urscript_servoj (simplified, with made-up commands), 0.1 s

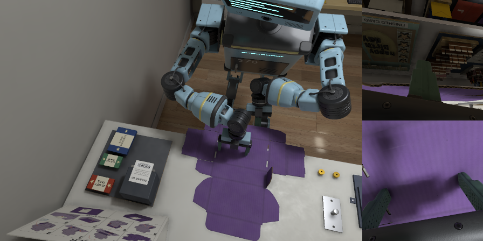R joints 114 20 -87 92 -101 90 -108, 531 -52 835, 7 0 -100, 0 100 0, 104. L joints 126 5 -118 132 -129 97 -50, 382 45 799, 61 12 -79, -1 99 14, 0. Torso joints 348. Base. Camera 1036 -83 1812, -52 -20 -83, -24 97 -7
right: servoj([1.9873, 0.3430, -1.5121, 1.6073, -1.7597, 1.5675, -1.8817])
right: rq_move(14)
left: servoj([2.1973, 0.0927, -2.0605, 2.2976, -2.2573, 1.6888, -0.8702])
left: rq_move(255)
set_torso([0.348])
set_base([0.000, 0.000, 0.0000])

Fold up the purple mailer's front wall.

right: servoj([1.9680, 0.3403, -1.5300, 1.5996, -1.7785, 1.5496, -1.8856])
right: rq_move(13)
left: servoj([2.2531, 0.1319, -2.0031, 2.3169, -2.2059, 1.6819, -0.9119])
